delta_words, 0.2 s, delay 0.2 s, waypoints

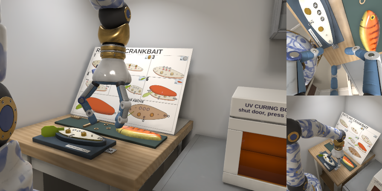R -73 154 489, -1 99 -12, 99 3 12, 61, tips 0 -39 141, 33 19 141, -34 19 141. Camera 229, 1 18 98, 100 -4 0

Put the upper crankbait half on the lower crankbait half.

R right 84 down 9 away 63 tipnear 4 ccw 21 tipright 10 close 8t500504495i497498496m503498496
